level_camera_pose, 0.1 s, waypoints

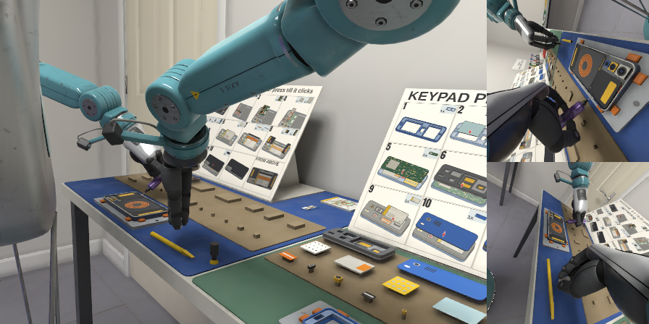R -95 206 581, 0 100 0, -6 0 100, 1, tips 16 38 124, 25 54 125, 6 55 124. L -172 214 853, 42 82 38, -68 0 73, 8, tips 17 -31 106, 19 -62 108, 6 -45 63. Base. Camera 252, 1 19 98, 100 -4 0
R476551395500600500494500600001t500500500i500500500m500500500 L457553463542582538432500573008t500500500i500500500m500500500 B500500500

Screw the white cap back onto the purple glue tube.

R476551395500600500494500600000t499505499i499497499m500497498 L456553465541583538432500573000t499495498i501508496
